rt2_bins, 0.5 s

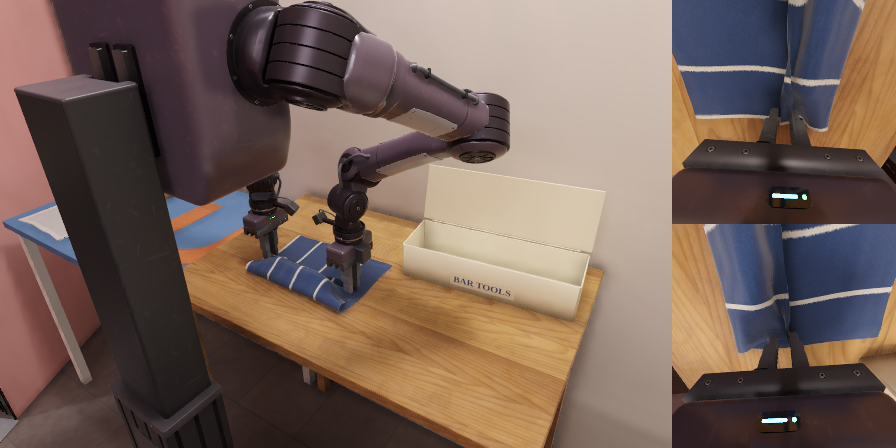R 329 -64 29, 0 0 -100, 100 3 0, 16. L 323 190 31, 0 0 -100, -100 -3 0, 16. Base. Camera -359 -604 659, 68 56 -48, 62 -78 -5

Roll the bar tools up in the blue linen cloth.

0 143 129 157 128 128 128 194 142 128 157 128 128 128 194 128 128 128
